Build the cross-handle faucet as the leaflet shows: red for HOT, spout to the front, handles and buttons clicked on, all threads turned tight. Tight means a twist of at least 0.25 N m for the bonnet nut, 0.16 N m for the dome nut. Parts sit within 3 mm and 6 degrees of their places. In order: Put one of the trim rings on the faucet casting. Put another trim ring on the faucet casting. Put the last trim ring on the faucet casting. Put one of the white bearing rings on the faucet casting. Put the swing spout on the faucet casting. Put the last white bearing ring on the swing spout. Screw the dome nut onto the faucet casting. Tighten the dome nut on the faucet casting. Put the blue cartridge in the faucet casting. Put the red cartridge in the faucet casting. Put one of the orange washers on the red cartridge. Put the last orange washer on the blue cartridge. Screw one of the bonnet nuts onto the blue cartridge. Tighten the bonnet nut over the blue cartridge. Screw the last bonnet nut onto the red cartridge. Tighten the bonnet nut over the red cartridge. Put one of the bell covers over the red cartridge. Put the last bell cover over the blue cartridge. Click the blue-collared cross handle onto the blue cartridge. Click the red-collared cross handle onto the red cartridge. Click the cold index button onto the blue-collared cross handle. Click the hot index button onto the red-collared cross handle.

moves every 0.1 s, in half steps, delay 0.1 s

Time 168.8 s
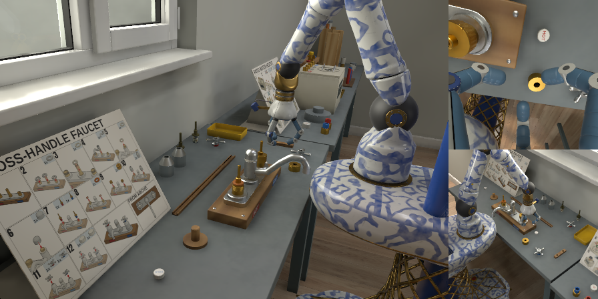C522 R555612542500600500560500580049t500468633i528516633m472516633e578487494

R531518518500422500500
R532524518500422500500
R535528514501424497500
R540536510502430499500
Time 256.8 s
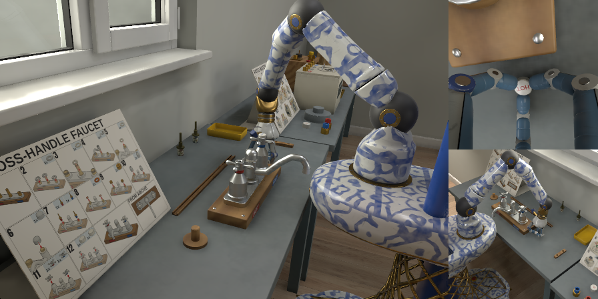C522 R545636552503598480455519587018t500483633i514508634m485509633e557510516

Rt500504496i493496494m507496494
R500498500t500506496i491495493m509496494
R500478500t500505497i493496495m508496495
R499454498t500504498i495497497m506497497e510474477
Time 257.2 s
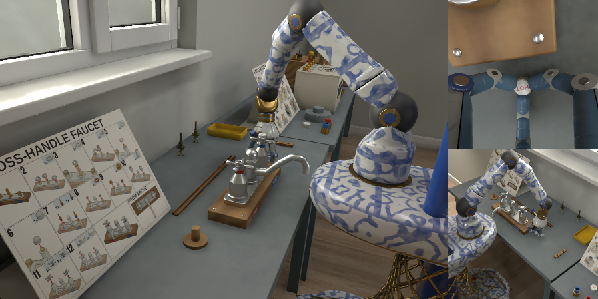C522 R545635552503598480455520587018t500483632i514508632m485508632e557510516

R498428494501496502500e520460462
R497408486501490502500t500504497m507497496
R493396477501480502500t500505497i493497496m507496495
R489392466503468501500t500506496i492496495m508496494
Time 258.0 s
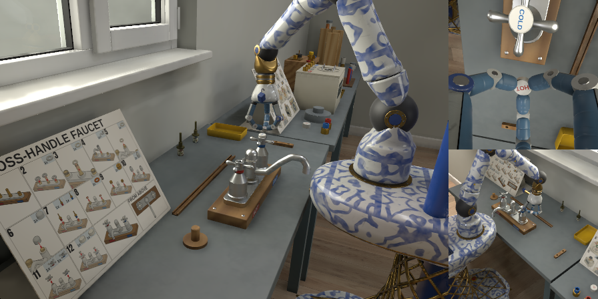C522 R540598540507599486425515564018t500483632i514508632m485508632e573490496

R463440407501432497500
R460452402501430497500
R459466398500432496500
R458478396499434496500
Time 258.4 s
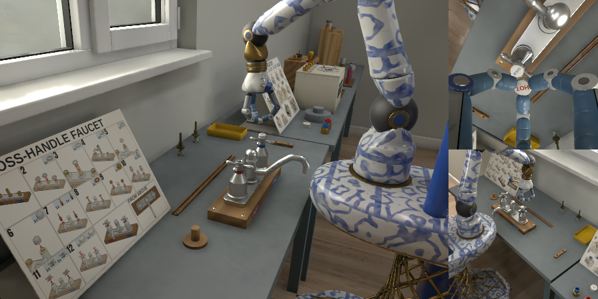C522 R532586521513599493403514520018t500483632i514508632m485508632e583484487

R457488392498440494500
R459498392498446494500
R458510394496456495500
R460518400496466495500
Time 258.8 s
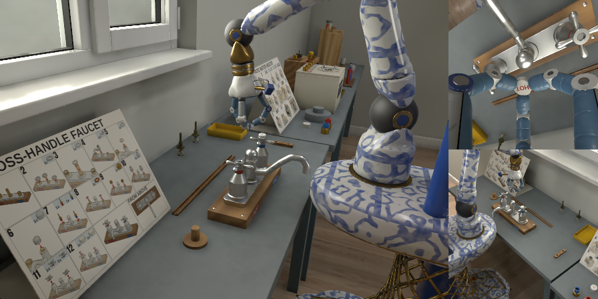C522 R524584501518598499403518482018t500483632i514508632m485508632e582484481

R463526414497480497500
R470532432498490501500
R479532457
R488528475e479510484
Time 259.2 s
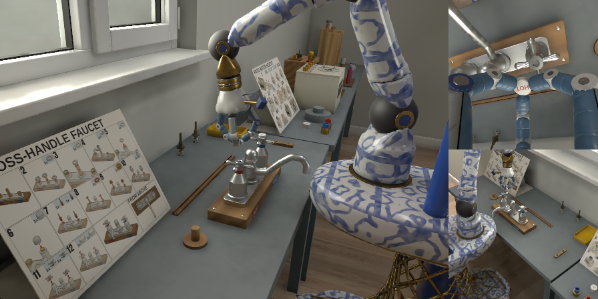C522 R516591482521598501408520465018t500483632i514508632m485508632e574487476

R494518489
R499506496
hold
hold
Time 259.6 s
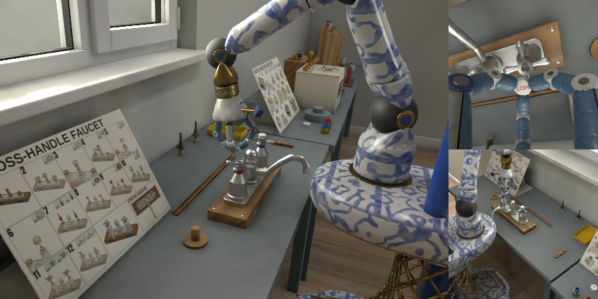C522 R515594480521598500408519465018t500483632i514508632m485508632e571489474

R508508493505500496500
R515518488509502490500
R514522486508502493500
R508520493503502497500
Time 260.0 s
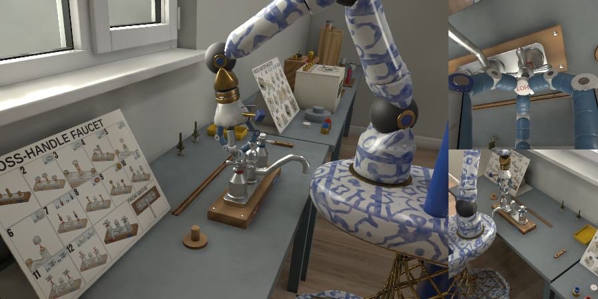C522 R517596478524597503409523466018t500483632i514508632m485508632e570490472

R506516498
R502514499
R500510500
R500510500i493495495m508494493
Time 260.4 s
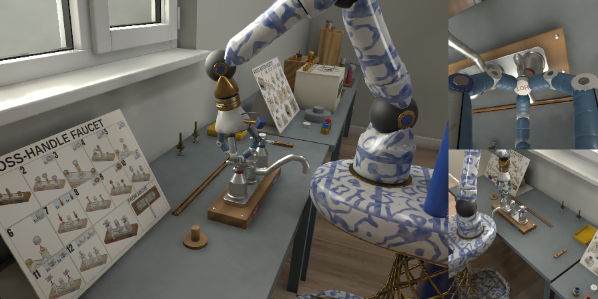C522 R518599477525597504409525468018t500483632i514508632m485508632e568491471

R500510500
R500512500
R500512500
Ri493496497m508495495
hold
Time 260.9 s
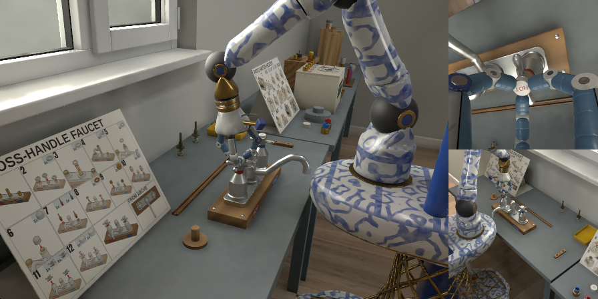C522 R518600477525597504409525467018t500482631i514507631m485507631e568491471

hold
R500506500
R500502500
R500498500
R500496500
R500496500
R500494500
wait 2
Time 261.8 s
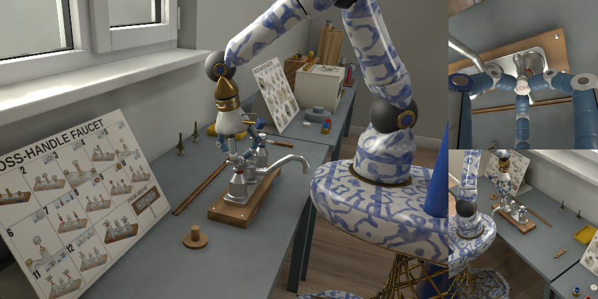C522 R518600477525597504409525467018t500482632i514507632m485508632e568491472

R500500500
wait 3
R500498500t500506496i494496496m507495495
R500496500502498499500t500502498i498498498m503498498
Rt500499500i501500500m499500500
R500492500500498500500i501501500m499501500
R503480501t500498500i502501500m498501500
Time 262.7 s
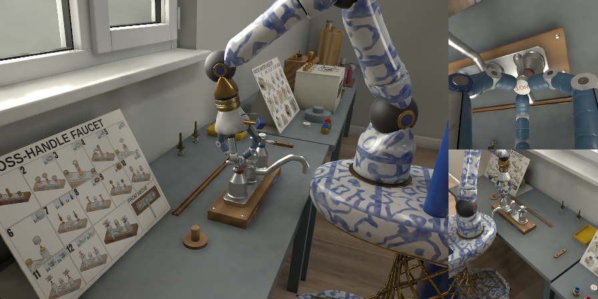C522 R518600477525597505409526467018t500482633i514507633m485508632e568491471

R503468501500502500500t500497500i504502500m497502500
R500448500499504503500t500492500i508505500m493505500
R502432499498502507500t500492500i508506500m493505500
R504428500496500519500t500494500
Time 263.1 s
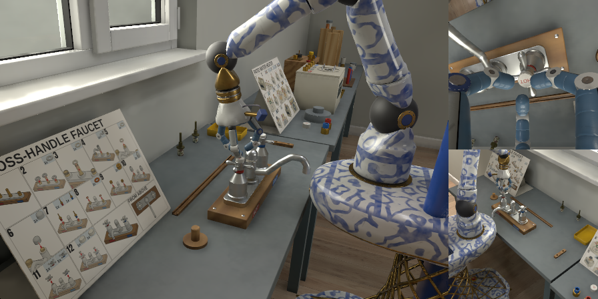C522 R518595477525597505409525467024t500480632i517508633m482509632e572489472

R504436500495500526500
R504442500495500527500
R503446501495500526500
R503456501496500517500
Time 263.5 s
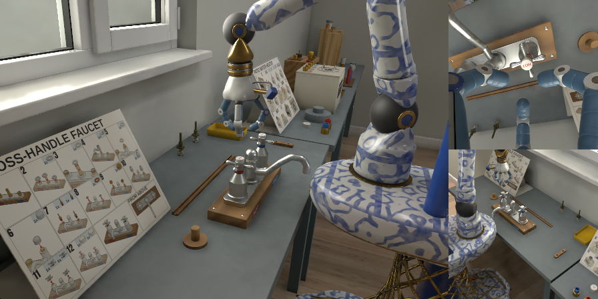C522 R518579477508600502406508467039t500472632i524514633m476513632e587482475

R501468502498500507500
R497484499
R499494498
hold
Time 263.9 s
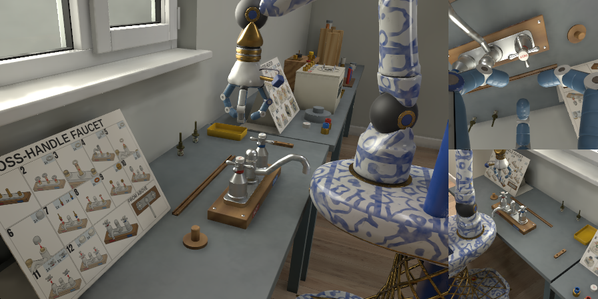C522 R518572477500600500406500467040t500472633i524514633m476514632e594480477

hold
hold
hold
hold
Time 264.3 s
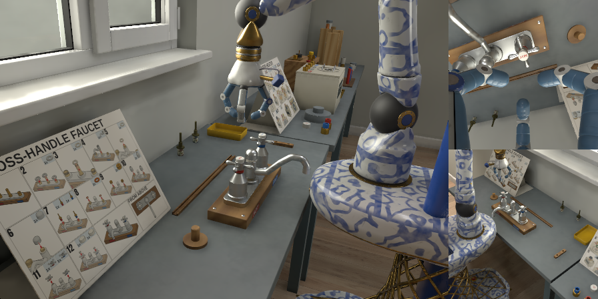C522 R518572477500600500406500467040t500472633i524514633m476514632e594480477

hold
hold
hold
hold
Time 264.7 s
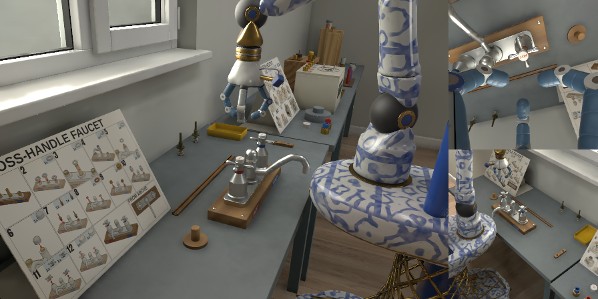C522 R518572477500600500406500467040t500472633i524514633m476514632e594480477

done
